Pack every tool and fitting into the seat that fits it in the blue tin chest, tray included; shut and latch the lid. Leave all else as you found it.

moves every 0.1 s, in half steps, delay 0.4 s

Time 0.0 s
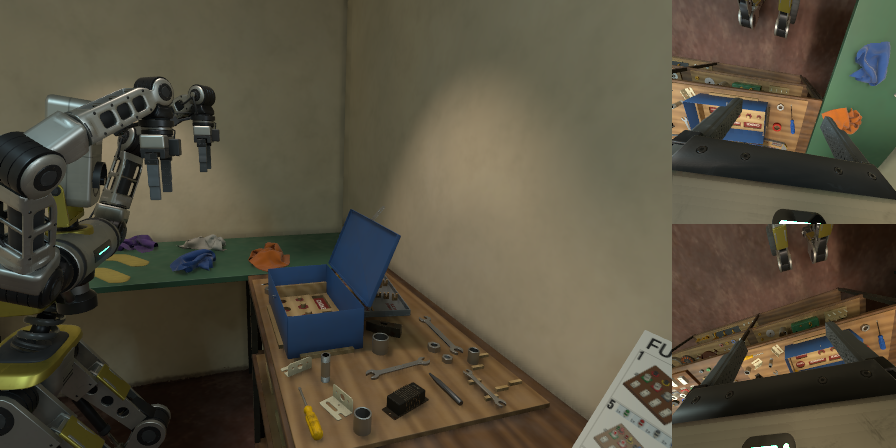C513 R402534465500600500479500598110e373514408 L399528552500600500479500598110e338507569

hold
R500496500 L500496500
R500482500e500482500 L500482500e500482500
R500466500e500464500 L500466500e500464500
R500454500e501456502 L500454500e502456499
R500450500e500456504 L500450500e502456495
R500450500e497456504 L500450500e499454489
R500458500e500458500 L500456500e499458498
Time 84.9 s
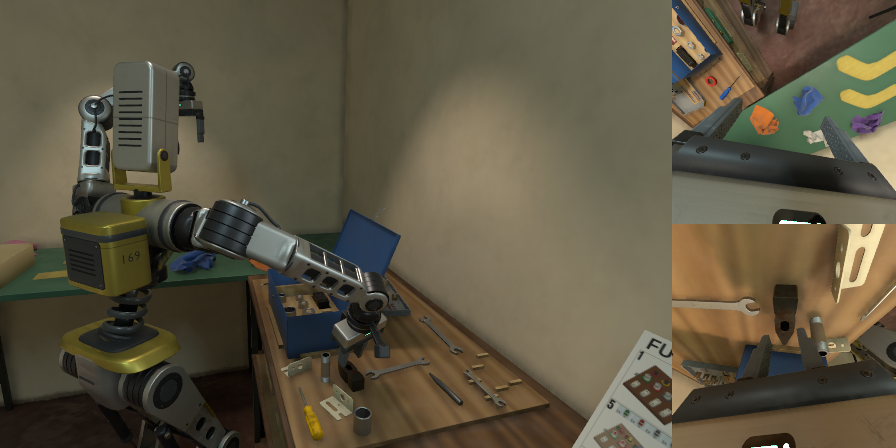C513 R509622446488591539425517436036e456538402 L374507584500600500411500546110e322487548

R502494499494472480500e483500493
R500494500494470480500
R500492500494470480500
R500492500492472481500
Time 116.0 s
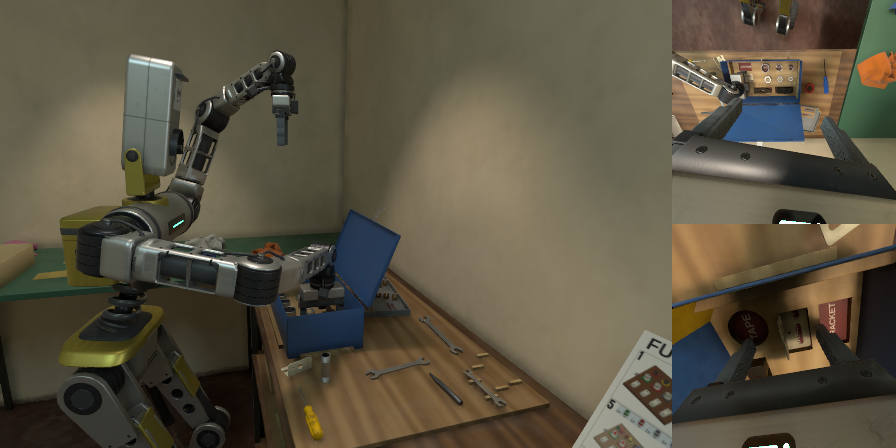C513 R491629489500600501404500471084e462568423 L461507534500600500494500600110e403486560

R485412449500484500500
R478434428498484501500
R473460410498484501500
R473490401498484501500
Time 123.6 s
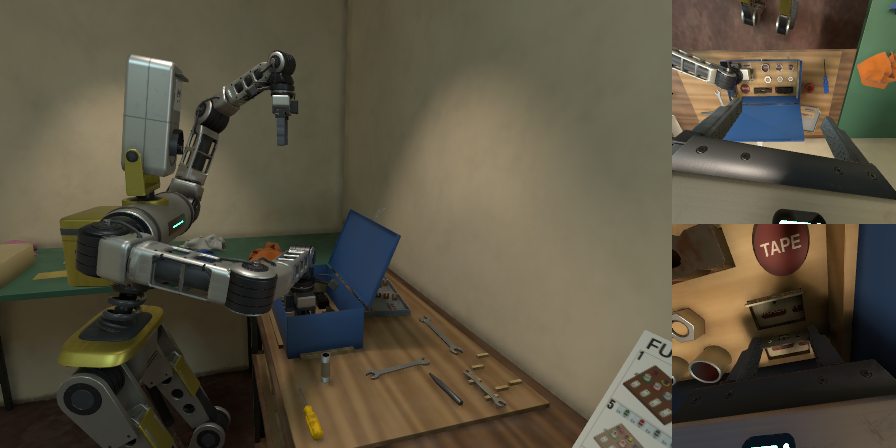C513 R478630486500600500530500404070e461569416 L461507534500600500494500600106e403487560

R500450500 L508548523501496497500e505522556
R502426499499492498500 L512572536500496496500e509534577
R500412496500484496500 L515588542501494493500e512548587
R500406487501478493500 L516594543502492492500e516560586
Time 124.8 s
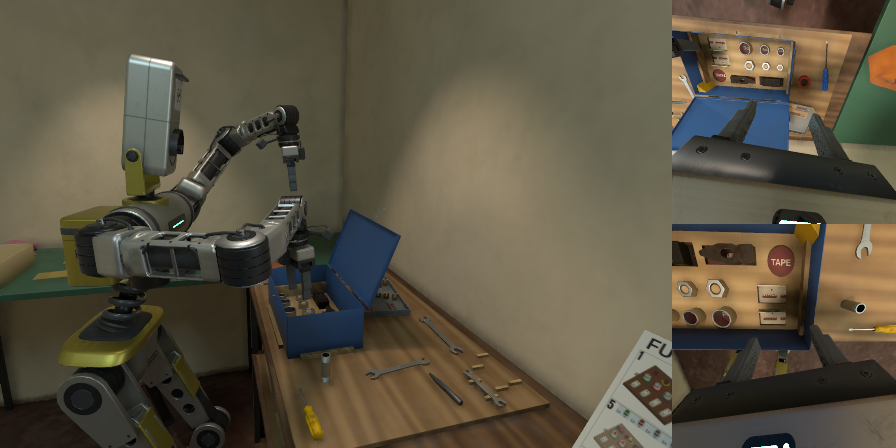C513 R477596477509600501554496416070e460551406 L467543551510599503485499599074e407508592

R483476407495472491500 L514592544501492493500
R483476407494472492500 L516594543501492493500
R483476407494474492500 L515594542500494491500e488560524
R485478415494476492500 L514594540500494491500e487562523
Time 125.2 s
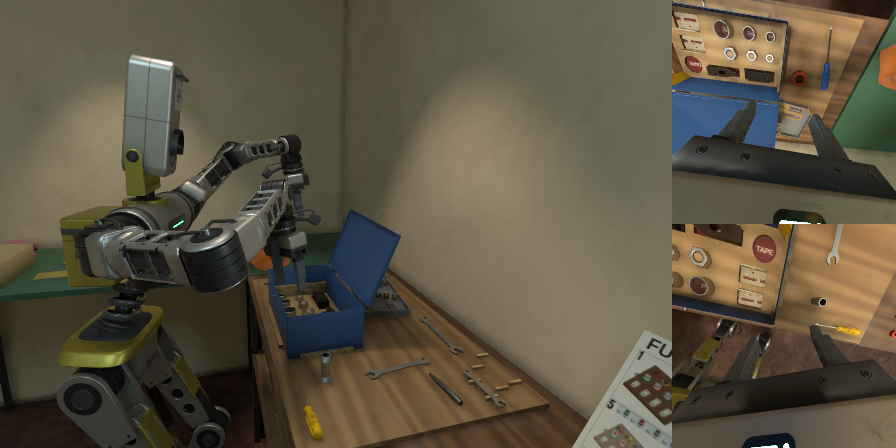C513 R474585456517599501571489431070e448547385 L471567562515599505480498598074e406525603

R488480430494480492500 L513592538501494493500e491554516
R494490458495488496500 L510582528502494495500e494538510
L507564517502496495500
R500500500 L504536507
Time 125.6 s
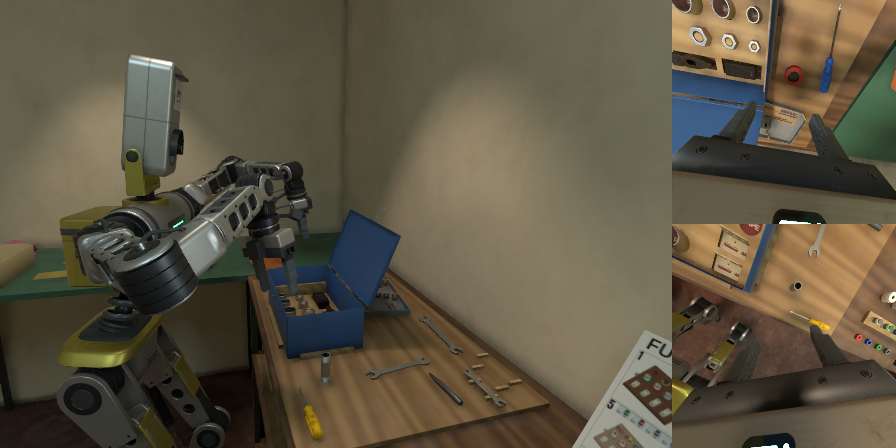C513 R470580438522597502582482446070e437548372 L474585570520598506475499597074e404534608

hold
L500500500
hold
L500504500
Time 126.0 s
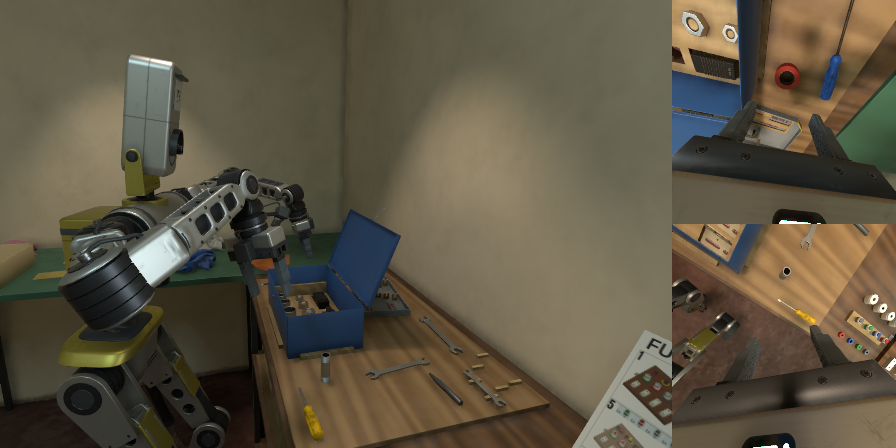C513 R468577428526597501586477455070e427548365 L476603577524597508471500596074e402543610

L500520500
L500538500
L503554501e511518499
L504562500e512524501
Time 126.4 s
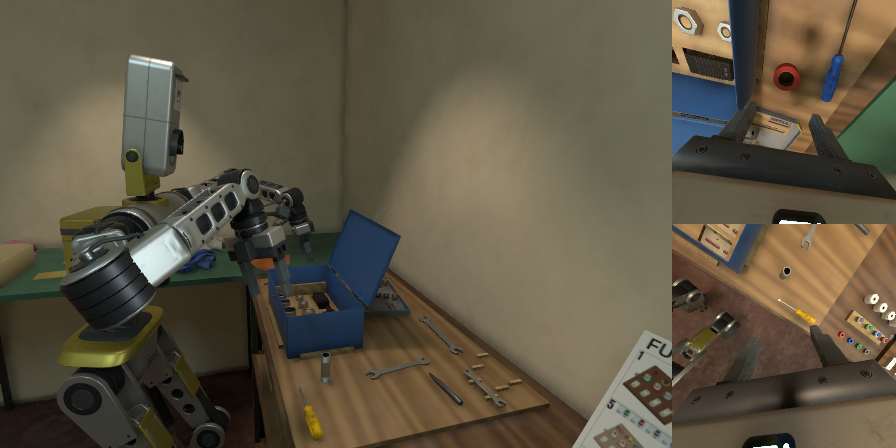C513 R468577429526597501586477455070e428548365 L477604577525597508471500596074e402544610

L503566501e514516497
L500566500e511520499
L502558499e509526500
L500550500e509516500
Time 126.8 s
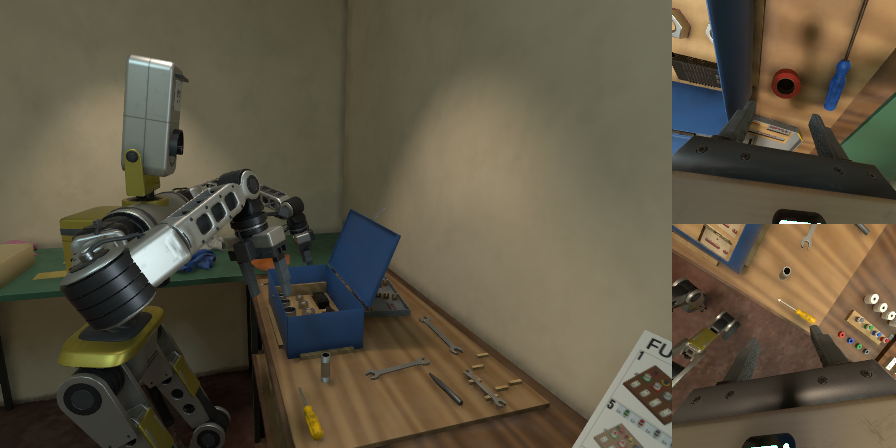C513 R468577429526597501586477455070e428548365 L477614577524597508471500596074e403546610

L500538500
L498526501
L500512500
L500502500
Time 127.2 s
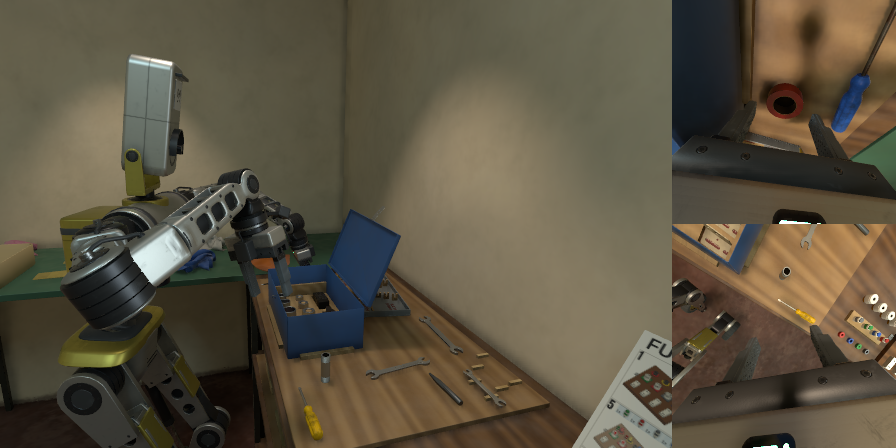C513 R468577429526597501586477455070e428548365 L477628577524597508471500596074e406551610

L500500500
hold
L500500500500500500460
L500500500500500500460
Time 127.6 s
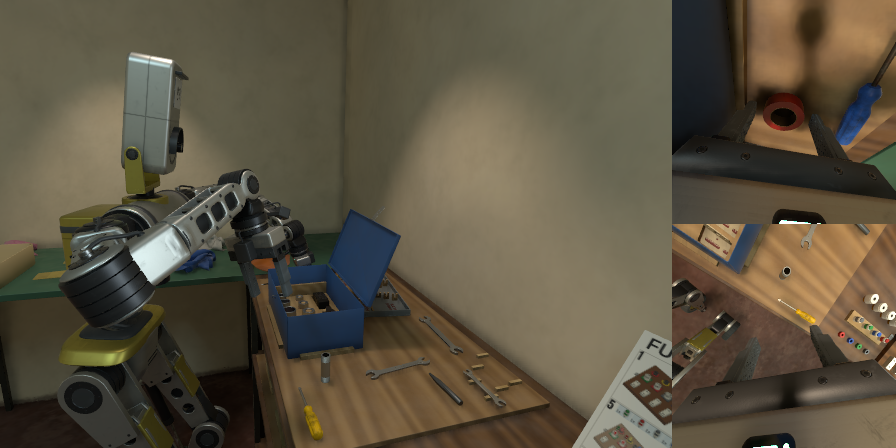C513 R468577429526597501586477455070e428548365 L477632577525597508471500596074e408552610

L500500500500500500460
L500500500500500500490
L500494500500500500490
L500472500500500500490
L500444500
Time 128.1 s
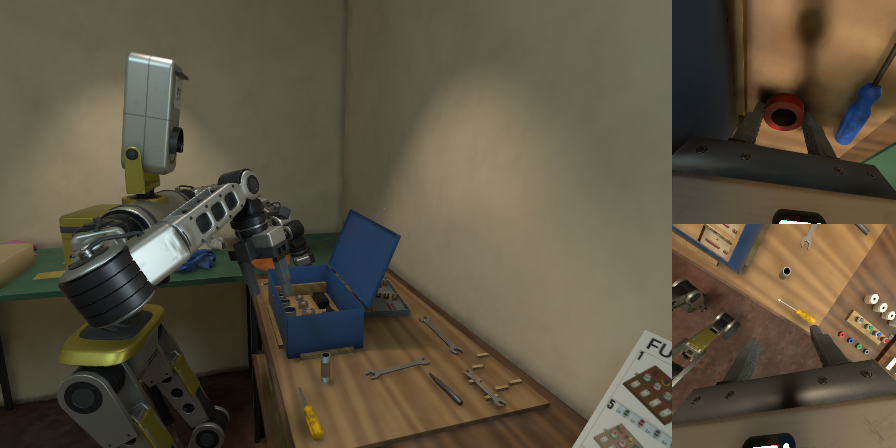C513 R468577429526597501586477455070e428548365 L477632577525597508471500596052e408552610

L501418497500504500500
L502400492501510502500
L506396481501514502500
L510402468499518503500
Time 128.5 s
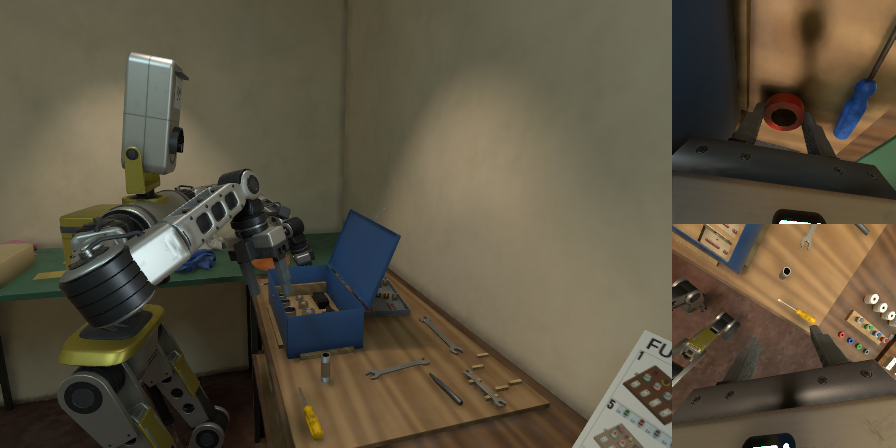C513 R468577429526597501586477455070e428548365 L477628577525597508471500596052e407552610

L517416446499520503500e535464484
L524432426501520502500e552458475
L527454411501518502500e564462466
L529472401498518501500e571468458
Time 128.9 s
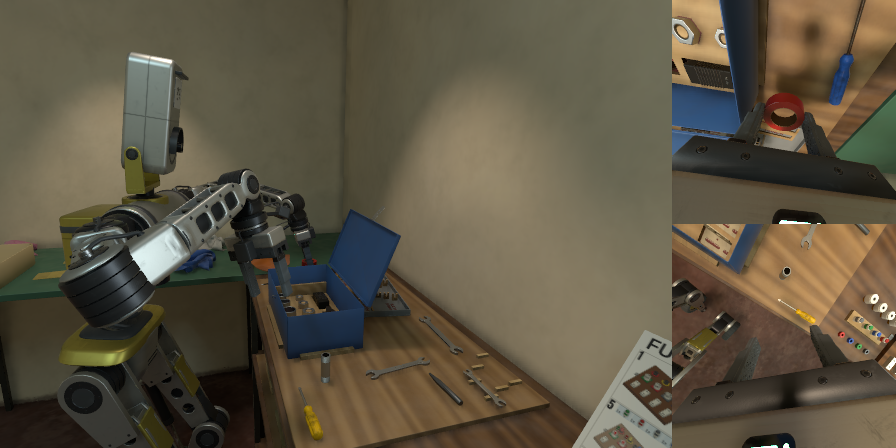C513 R468577429526597501586477455070e428548365 L478607574525597506479500598052e404548611

L532486397498520501500
L532496397500520500500
L532502395499520498500
L532500395499520498500
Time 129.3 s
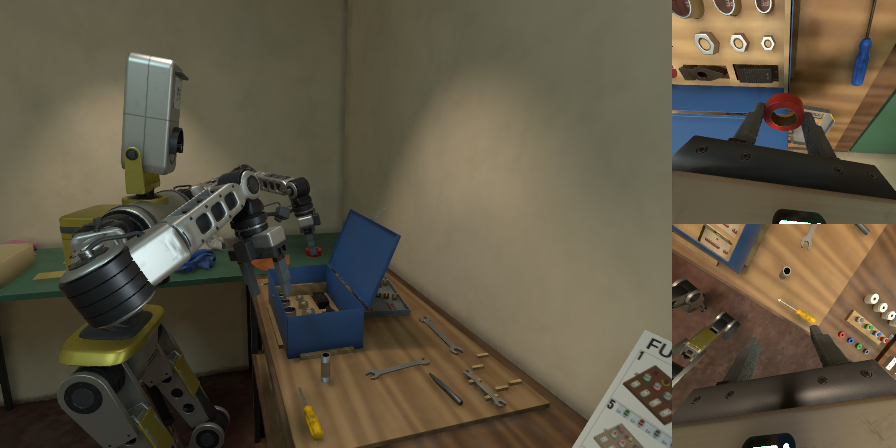C513 R468577429526597501586477455070e428547365 L484593554524597502495500600052e419538603

L532500397497518499500e562486429
L532500397497518499500
L532504397499520498500
L532510397499520498500
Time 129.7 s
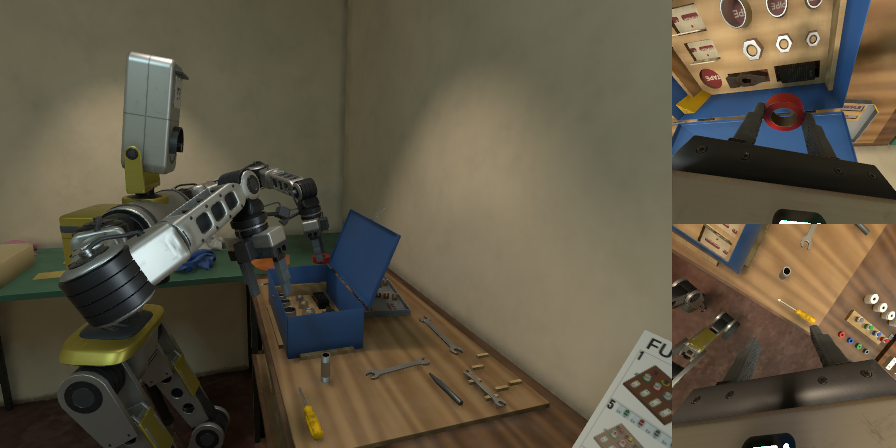C513 R468577429526597501586477455070e428547365 L491592531524597498511499599052e435535589

L529524401499520498500
L528542408499520498500
L524566426499520498500
L517584443499518498500
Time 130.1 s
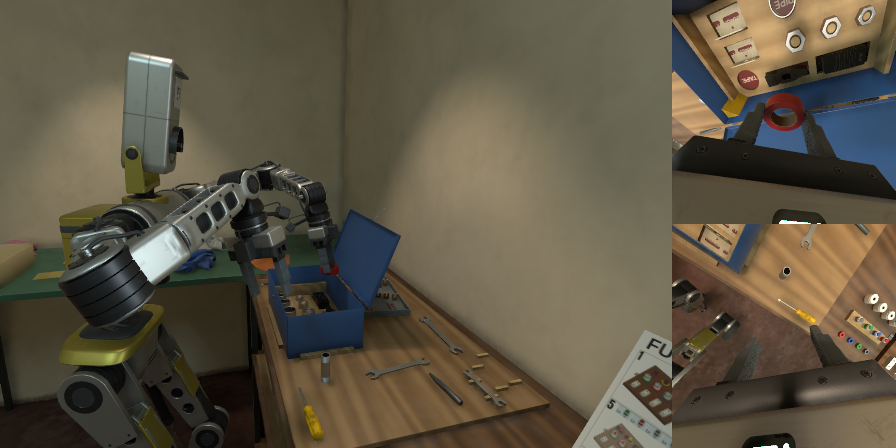C513 R468577429526597501586477455070e428547365 L497593511523597494524500597052e444534576

L511598465498518496500
L507600483498518496500e510548481
L503586496
L500564500
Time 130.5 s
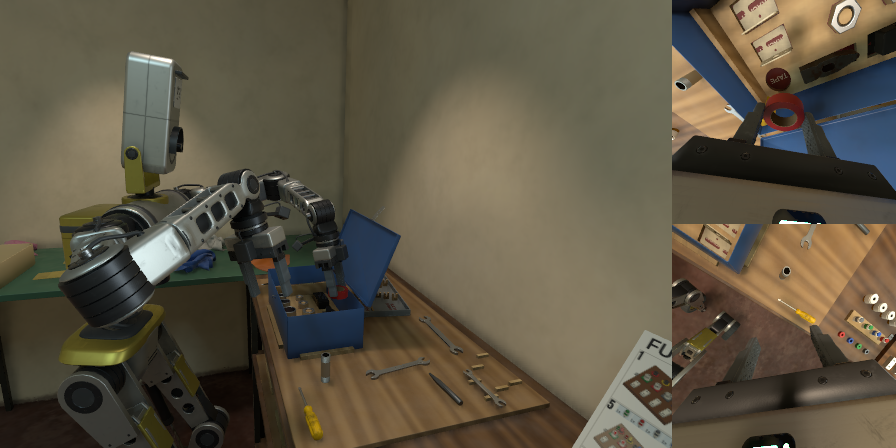C513 R468577429526597501586477455070e428547365 L503604492522597491538500593052e453540560

L498536501
hold
L501500502
hold
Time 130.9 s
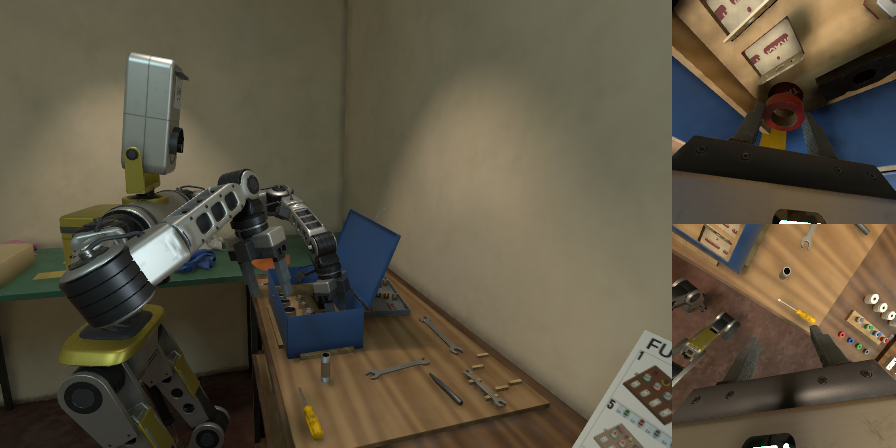C513 R468577429526597501586477455070e428548365 L504624488523597488547500589052e456550554

L500500500
L500502500501500502500
L500504500
L500506500501500502500
L500510500
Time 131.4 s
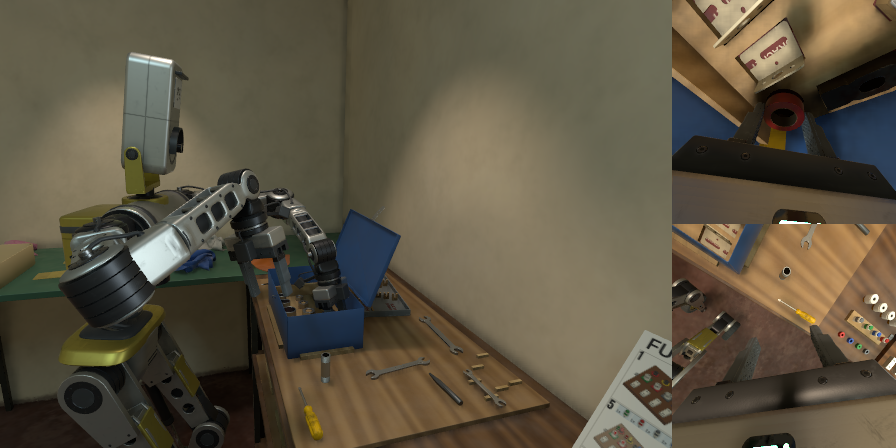C513 R468577429526597501586477455070e428548365 L504627488523597488546500589052e456553554

L500516500
L500520500
L500514500
hold
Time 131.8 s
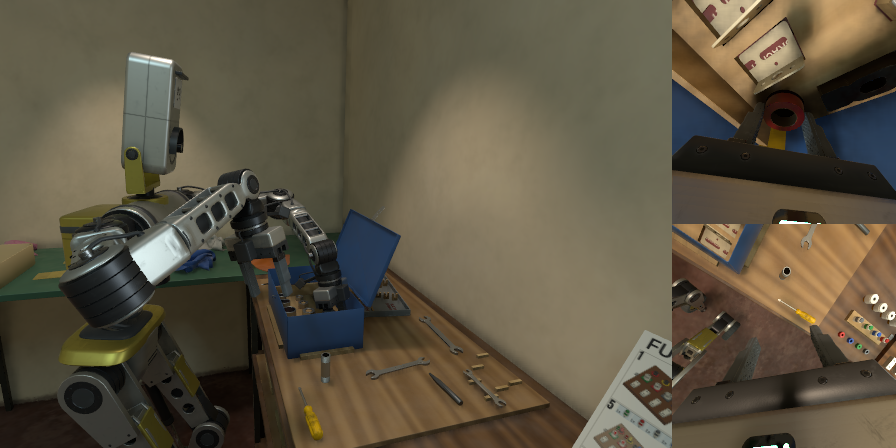C513 R468577429526597501586477455070e428548365 L504628488522597488546500589052e456553553

hold
L498506501500500500510
L498506501500500500507
hold
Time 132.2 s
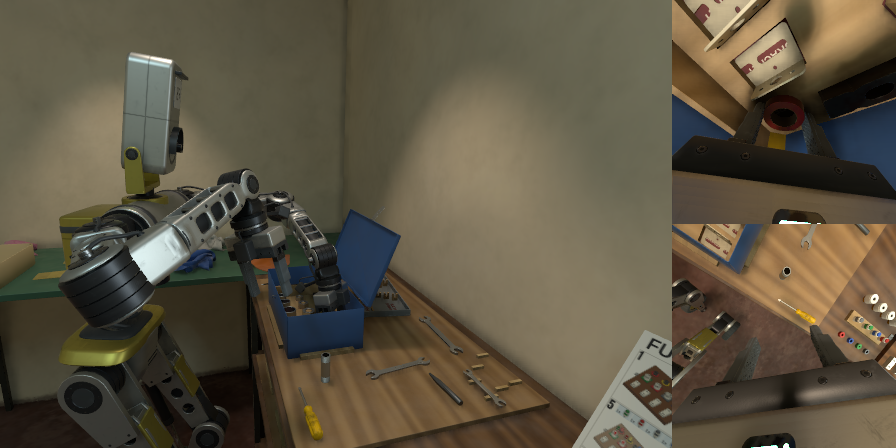C513 R468577429526597501586477455070e428548365 L504631488522597488546500589052e456555553

hold
L500500500
L500476500
L502442499500498500500
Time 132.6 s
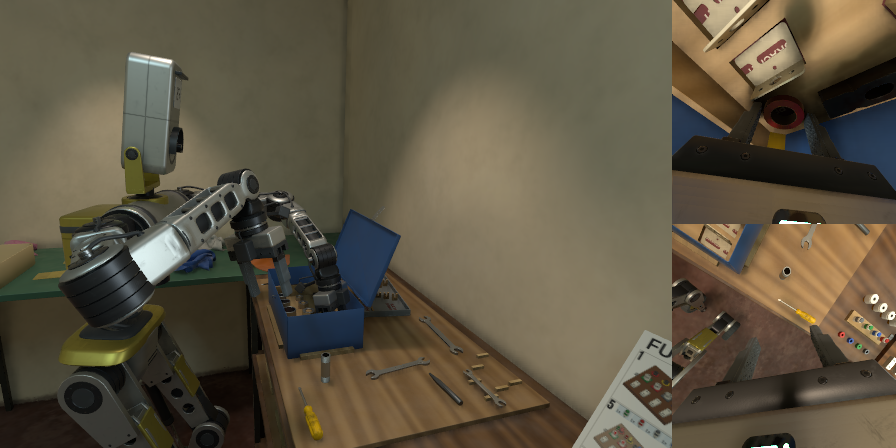C513 R468577429526597501586477455070e428548365 L504631488522597488546500589060e456555553

L501414502495490498500
L498404505488482499500
L498404517485474501500
L496410527485470501500
L492422545482468500500
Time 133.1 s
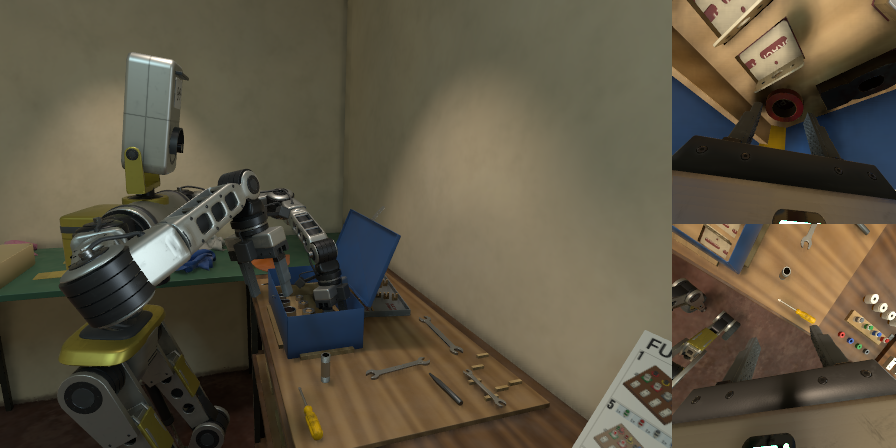C513 R468577429526597501586477455070e428548365 L504622488522597488545500589059e455549555

L490434562480468501500
L487452577481470503500
L484468585481470503500e448492586
L484484590480468504500
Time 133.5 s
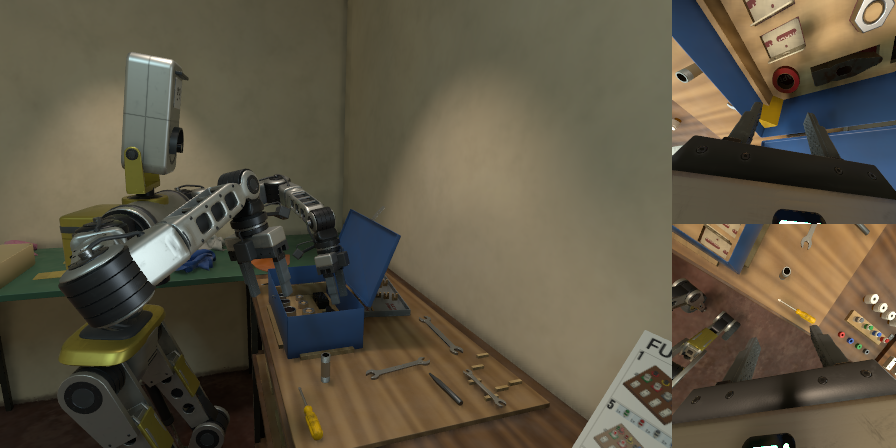C513 R468577429526597501586477455070e428548365 L503602493526595482526511596059e451540566

L483494593480470504500
L482500593480470506500
L483498593479470507500
L483498593479470507500
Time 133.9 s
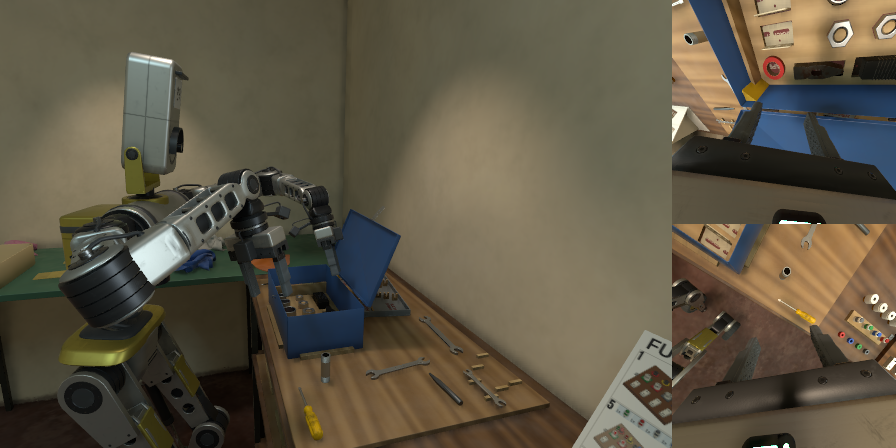C513 R468577429526597501586477455070e427548365 L501592508529592475505524597059e443539580

L483500593479472507500
L483500593479472507500
L483498593480472509500e428512536
L482498593480472509500e430510530
